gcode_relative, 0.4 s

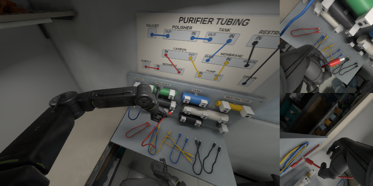R 263 -101 91, 99 9 -15, -13 94 -31, 14, tips 14 20 91, 14 59 91, 5 36 62, -8 34 55, -18 33 50. L 388 -140 333, -28 -85 -44, -39 -32 87, 0, tips 15 -32 90, 16 -46 92, 6 -38 53, -8 -36 47, -18 -35 43. Base. Head 0 44. Camera 134 -1 746, 72 0 -69, 0 -100 0

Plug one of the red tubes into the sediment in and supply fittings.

T1 G91 G1 X0.0 Y0.0 Z0.0 A0.0 B0.0 C0.0 S14.5
T2 G91 G1 X0.0 Y0.0 Z0.0 A0.0 B0.0 C0.0 S0.2
